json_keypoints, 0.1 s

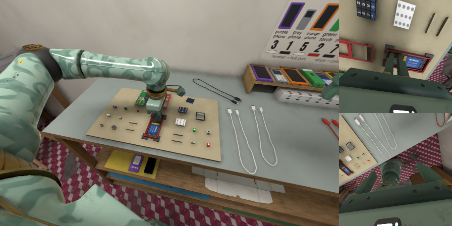R 471 -190 297, 0 0 -100, 0 -100 0, 110. L 467 244 31, 0 0 -100, -96 -27 0, 10. Base. Head 28 47. Camera 172 37 439, 60 32 -73, 47 -88 0
{"right": {"points": [471.1, -190.0, 416.7, 471.0, -125.0, 296.7, 471.0, -255.0, 296.7]}, "left": {"points": [466.8, 244.1, 150.8, 452.1, 239.6, 30.9, 481.3, 247.9, 30.8]}, "base": [0.0, 0.0, 0.000], "head": [0.489, 0.819]}

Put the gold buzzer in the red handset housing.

{"right": {"points": [470.9, -189.9, 416.7, 470.8, -124.9, 296.7, 470.9, -254.9, 296.7]}, "left": {"points": [467.3, 244.4, 149.8, 453.0, 240.0, 29.8, 481.3, 248.0, 29.7]}, "head": [0.488, 0.818]}
